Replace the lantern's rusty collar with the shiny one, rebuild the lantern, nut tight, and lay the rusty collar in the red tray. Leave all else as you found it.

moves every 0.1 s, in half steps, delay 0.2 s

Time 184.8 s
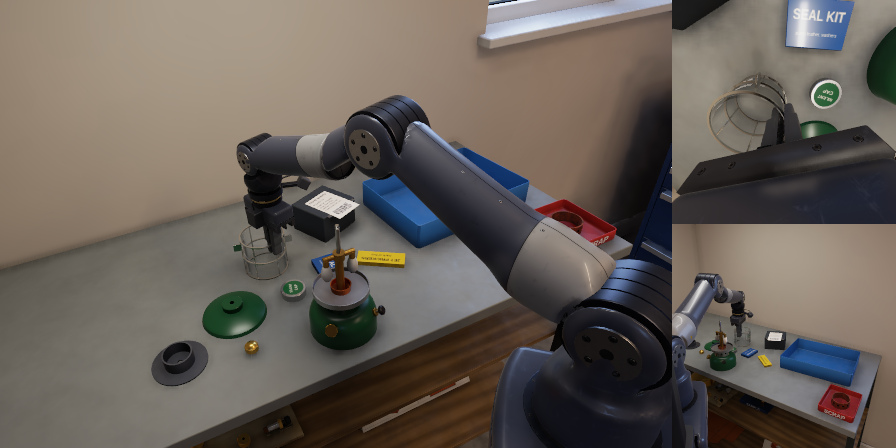C535 R459660459501600500569499427006e515568404

R504420496
R508406492
R514402488500498500500
R520402482
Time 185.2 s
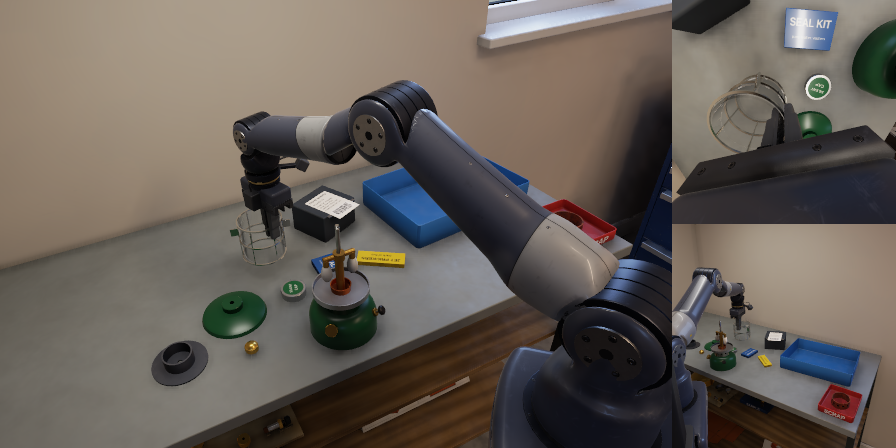C535 R460644459501600500569499427006e517560401

R523402475500498500500
R529404469500496500500
R533410463500494500500
R541416457500494500500
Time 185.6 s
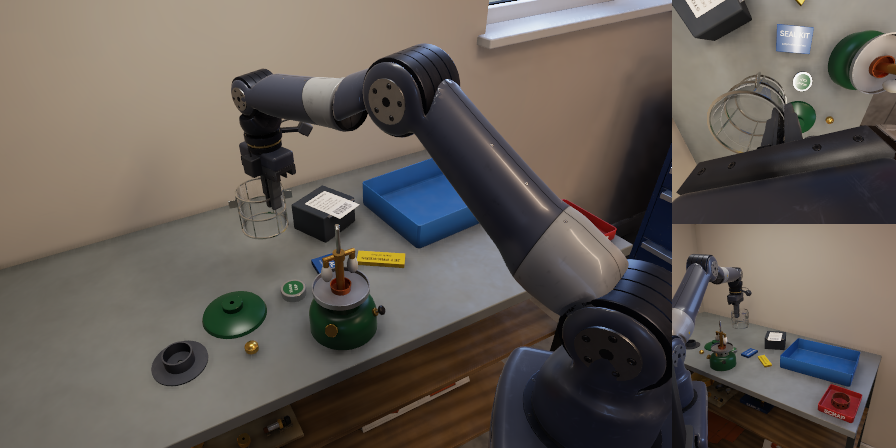C535 R465621453501600500571499429006e523546395

R547420451502494502500
R551430447502494502500
R555434441500494500500
R558442437500492500500
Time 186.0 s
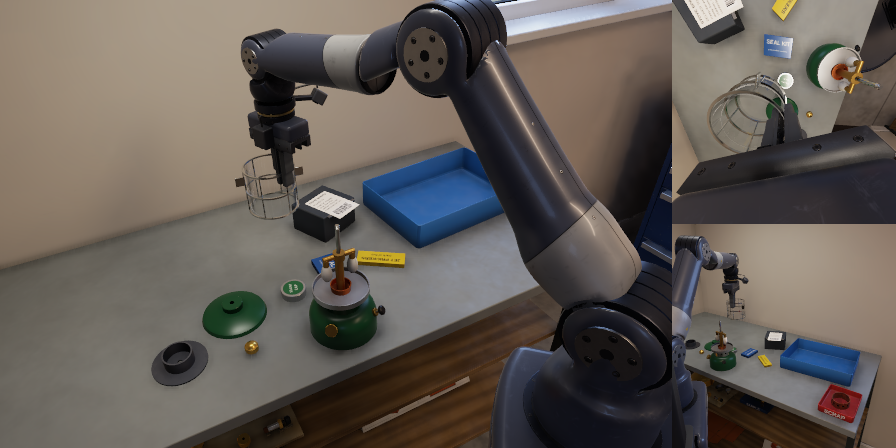C535 R474607444500600500574500432006e534531385

R562448434500492500500
R566456430500492500500
R566462430500492500500
R568470428500490500500
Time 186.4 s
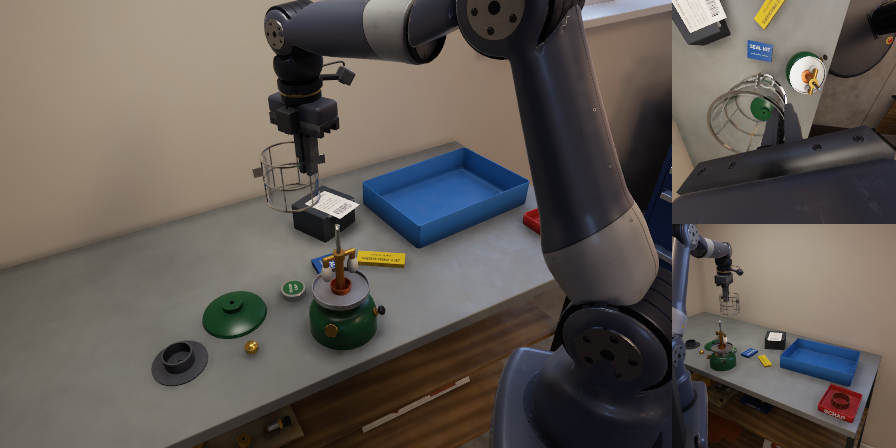C535 R487596430500600500577500437006e547519372

R566480430500490500500
R555498441500492500500
R543518455
R525530475498498500500
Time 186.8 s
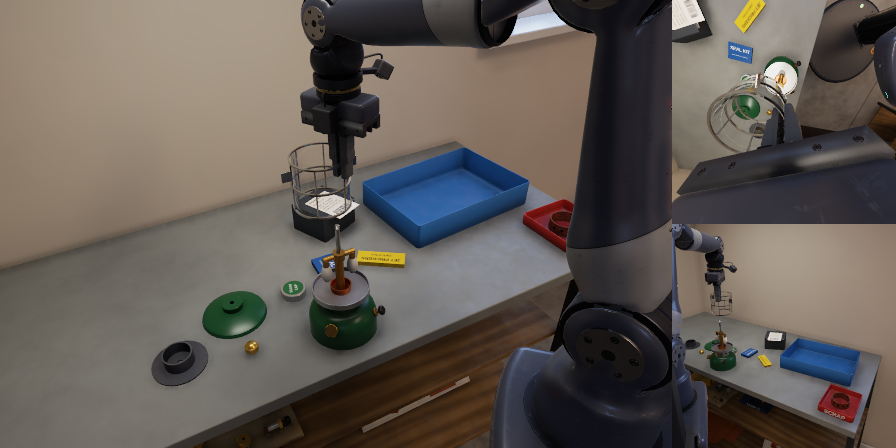C535 R501592415500600501582500442006e561512358

R510530490
R502520498
hold
hold
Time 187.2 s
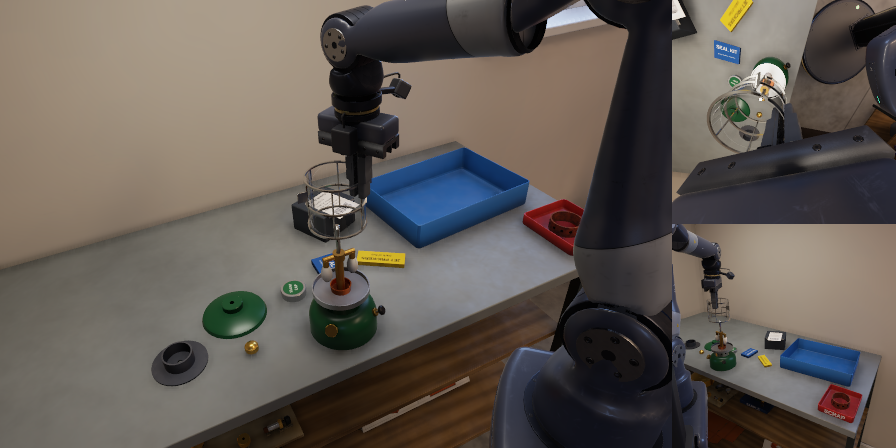C535 R504598412500600500582499443006e562511356

hold
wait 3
R500514502
R498532502
R498554502
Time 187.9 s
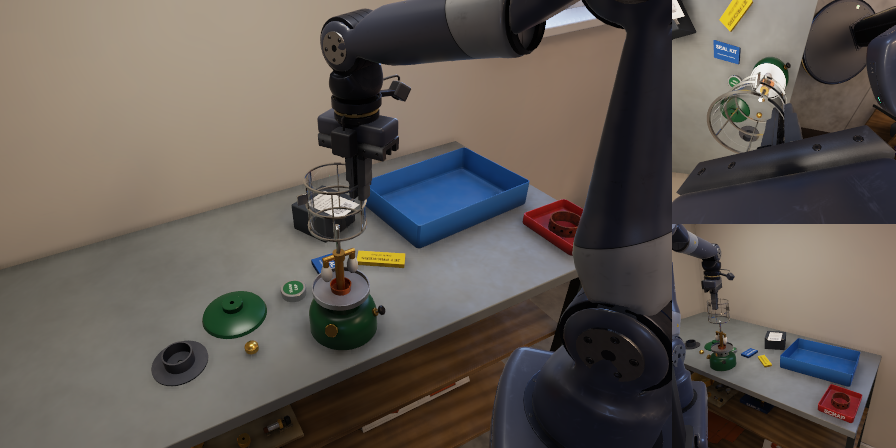C535 R504599412500600500582499443006e562512357

R498570502
R500578502
R500580500
R500578500502500500500
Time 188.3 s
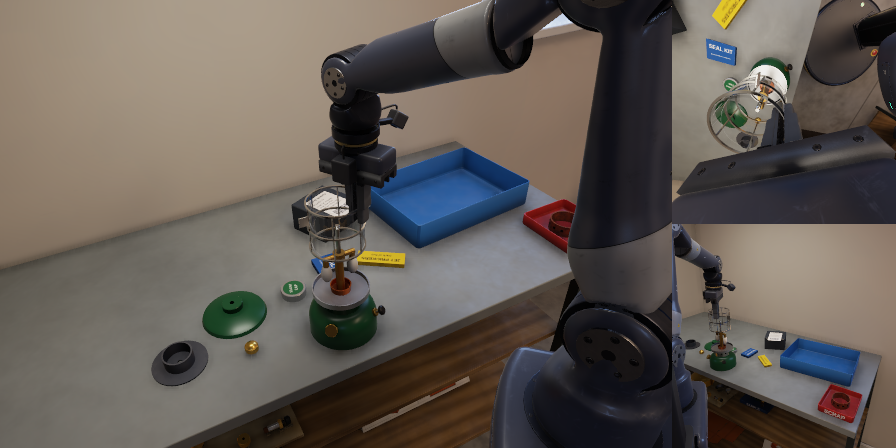C535 R504614412501600499582499443006e557513361

R500576500
R502560500
R502538500
R502520500
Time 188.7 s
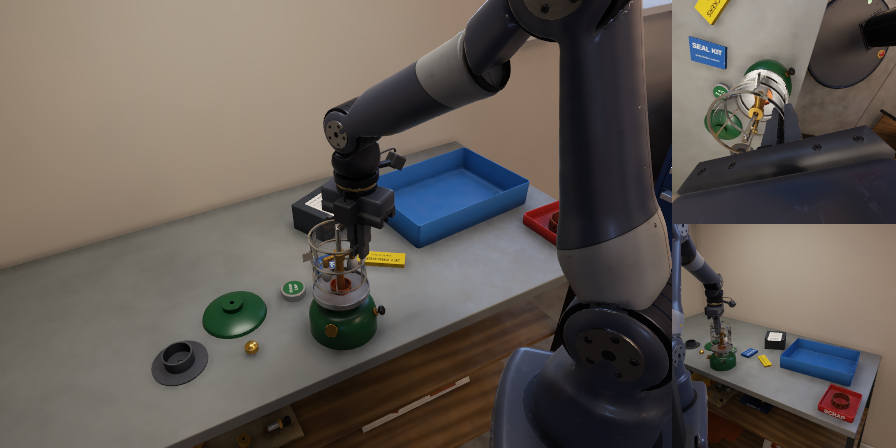C535 R504631412501600500582499443006e551516367

hold
hold
hold
hold
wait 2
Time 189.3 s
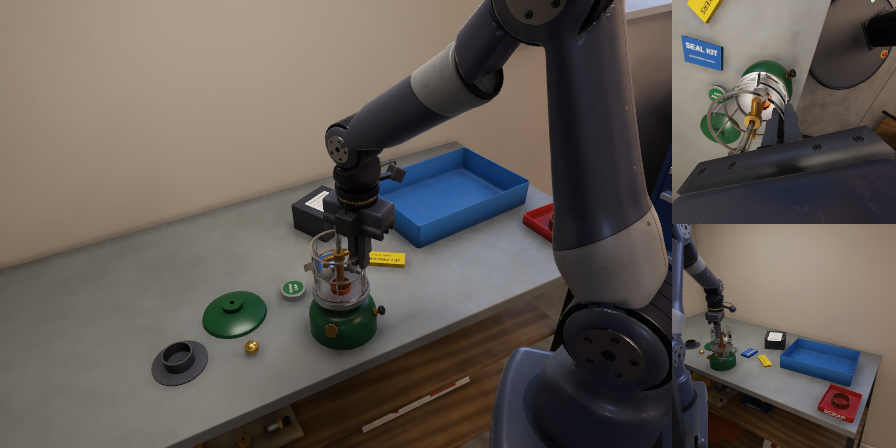C535 R504633412501600500582499443006e549517368

hold
R500498498
R500500498
R500504498
R502506500
R502506500
R502506500
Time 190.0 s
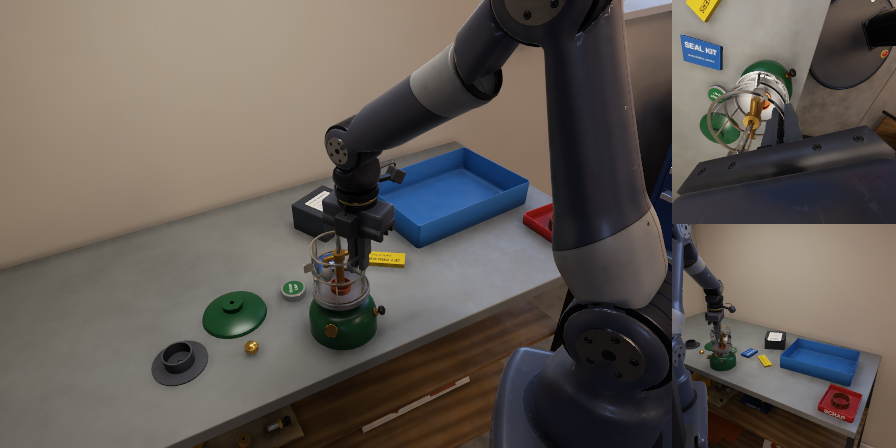C535 R504634412501600500582499443006e549517369

R500508500
R500506500
hold
R500500500
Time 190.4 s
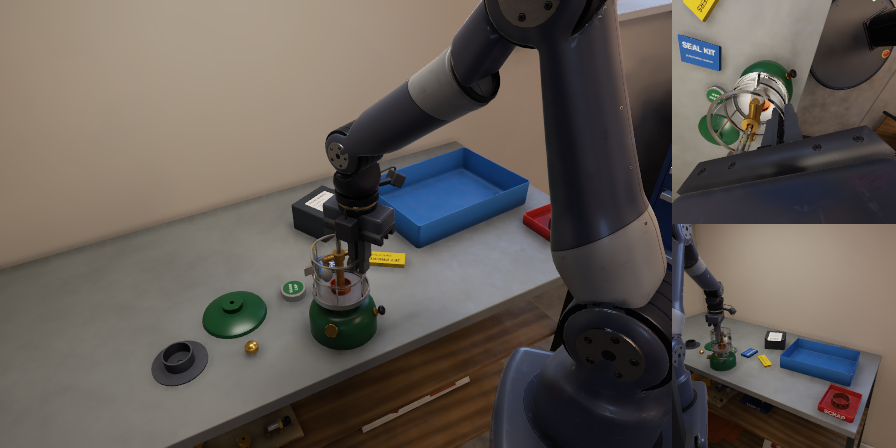C535 R504635412501600500582500443006e548518370

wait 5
R502500500500500500515
hold
hold
hold
R500488498
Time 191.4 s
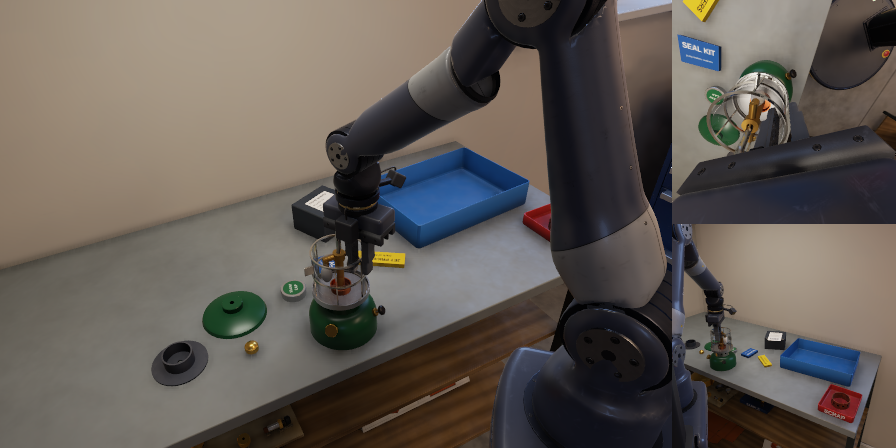C535 R504635412501600500582500443021e548518370

R500470498
R502444500
R502418500
R500408498
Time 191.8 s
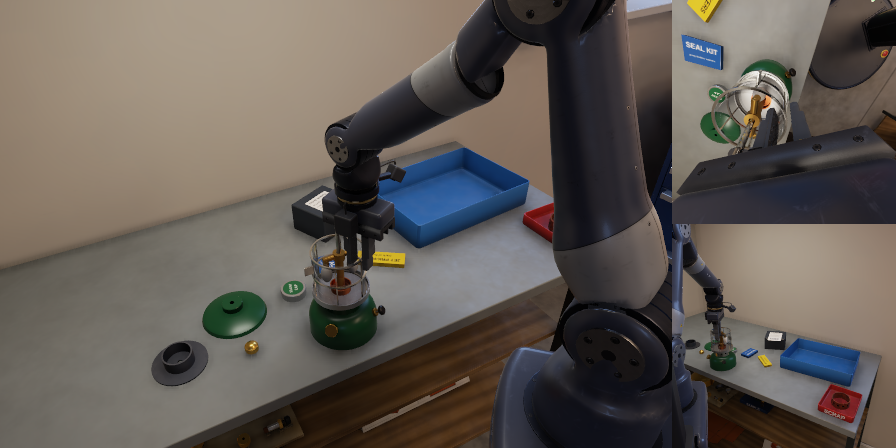C535 R504627412501600500582500443021e551516367

R496418498
R478444497500498500500
R450478493
R426510490498496500540
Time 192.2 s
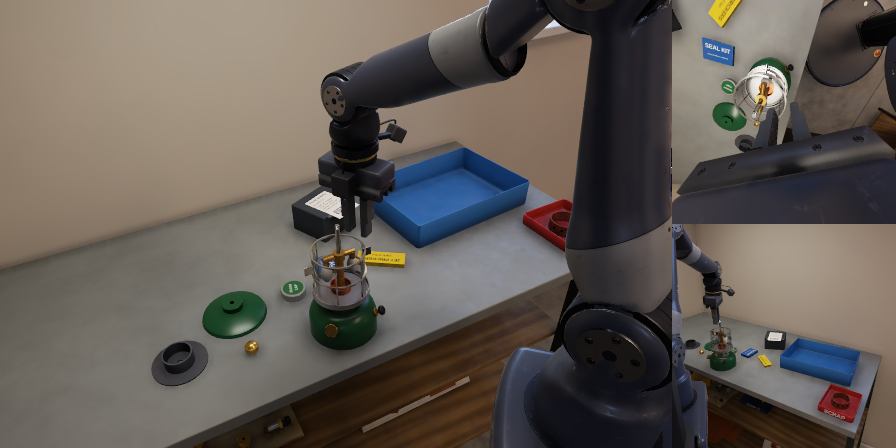C535 R500611412500600501582500443021e557513361

R412530488498496500540
R406542488500496500540
R406548488500496500537
R408546488500496502500
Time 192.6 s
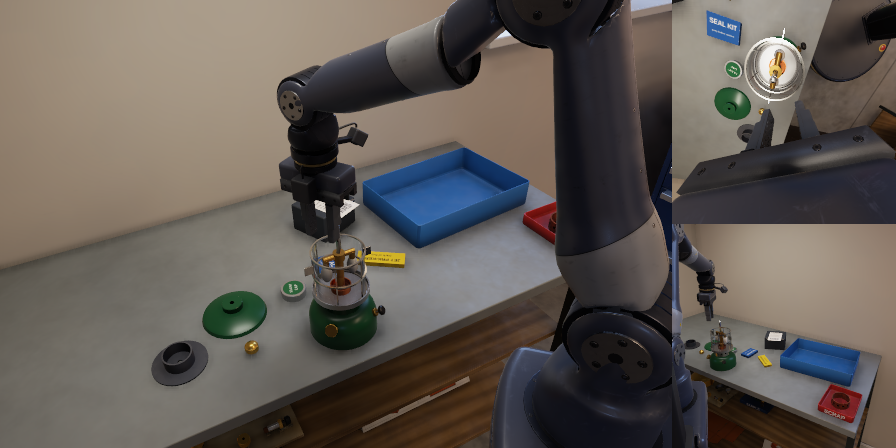C535 R481619409501600500584499446047e544518366

R406548486500496502500
R406548486500496502500
R406548488500496502500
R408546488500496502500
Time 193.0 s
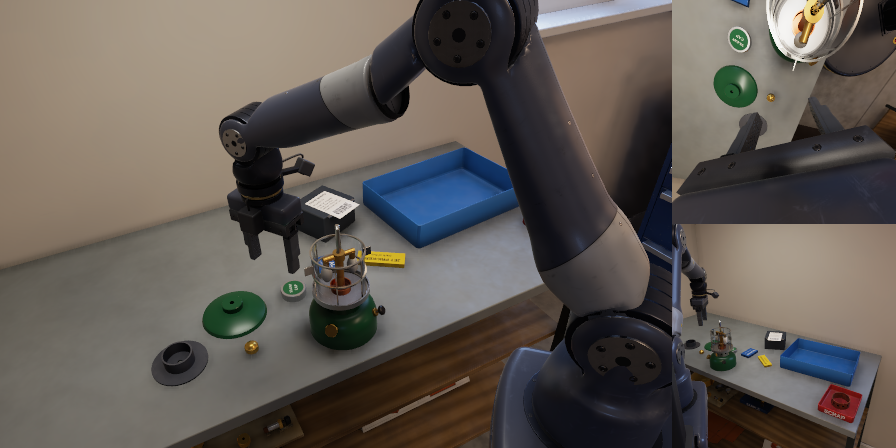C535 R463628406501600500586499448071e527528370

R408546486500496502500
R408548486500496502500
R408550488500496500500
R414554488500494500500
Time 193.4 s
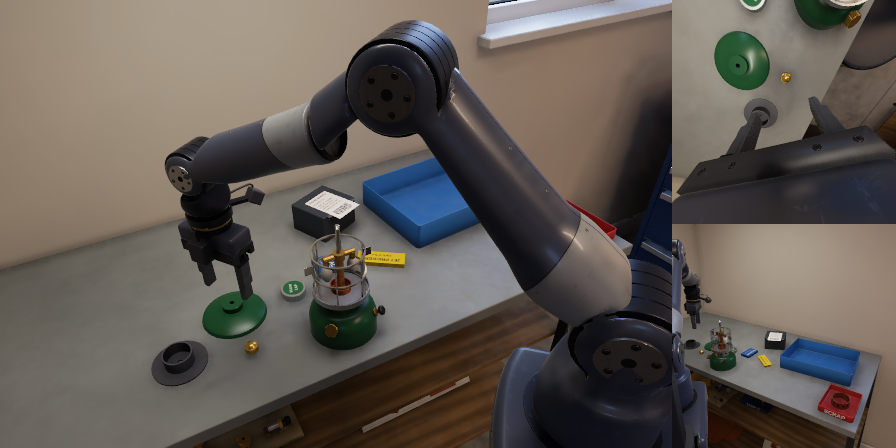C535 R442639403501600500587499451071e511542372

R416560488
R426568490500496502500
R440580493
R460574495
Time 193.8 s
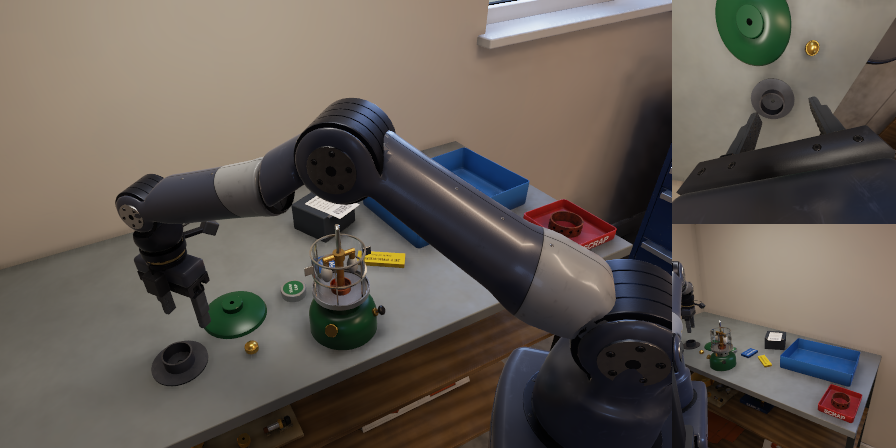C535 R422655400502600500589498454071e497563373

R482560498
R496532502
R502514502
hold
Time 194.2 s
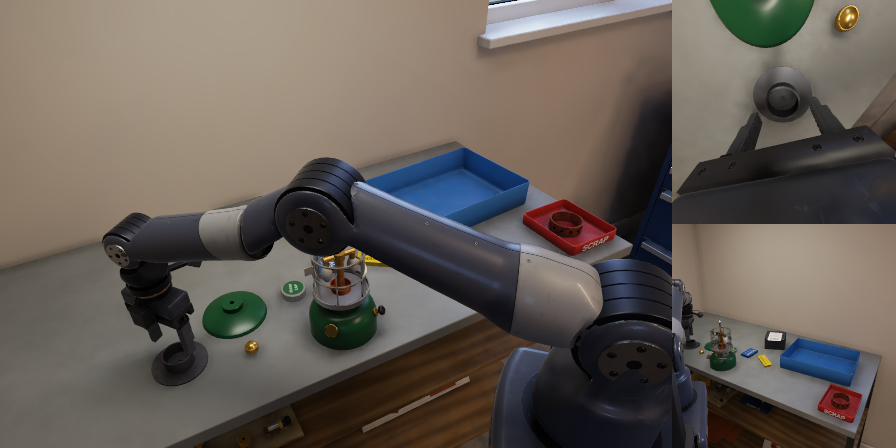C535 R418666400501600500589499454071e492577373

R502498500
hold
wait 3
R502508500
R502520500
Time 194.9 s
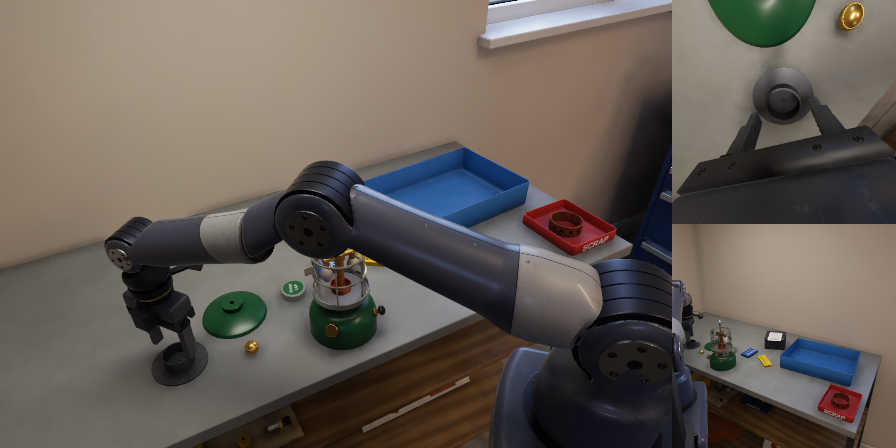C535 R418666400501600500589499454071e492577373

R502530500
R502532500
R502524502
R502512502500500502479
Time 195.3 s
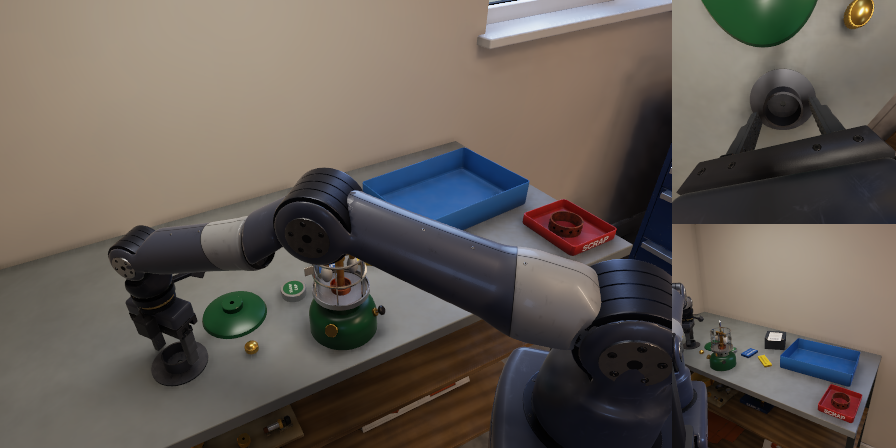C535 R418672399501600500589499454071e491581373

R502504500
R502500500
R502500500
hold
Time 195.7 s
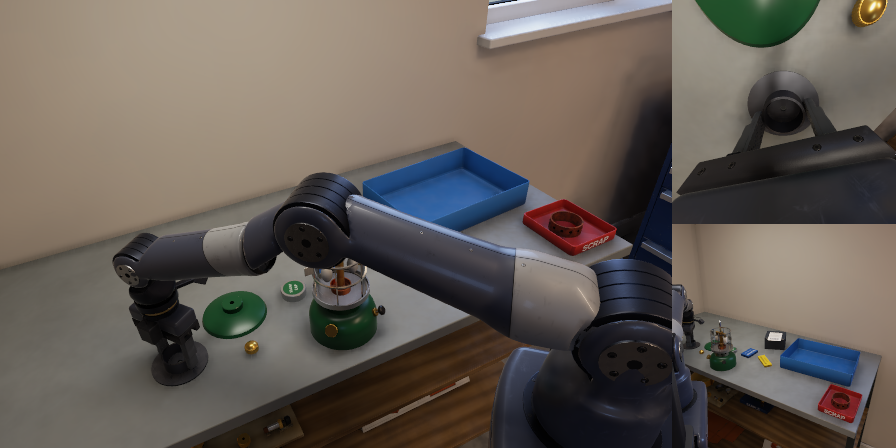C535 R418674400500600500589500454055e491581373

hold
R502500500500500500495
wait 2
R502486500
R502468500
R506438500
R512416502
R520402506500498500500
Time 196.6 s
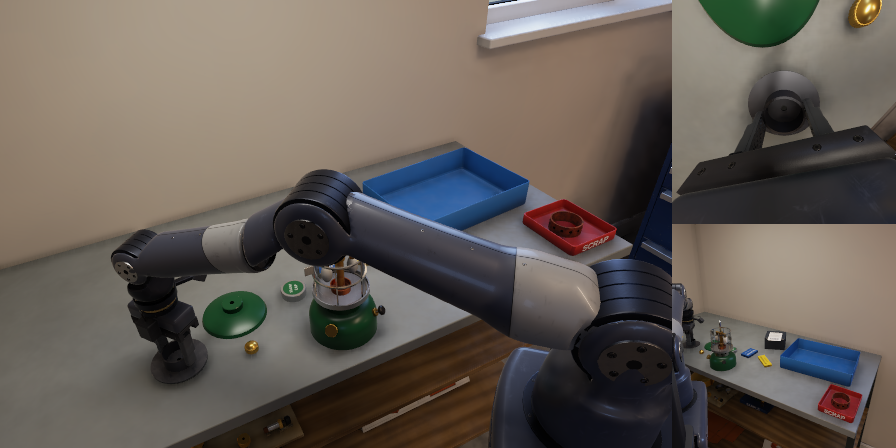C535 R418670400500600500589500454054e493576373

R528396507
R540398509
R550406511500498498500
R562410512
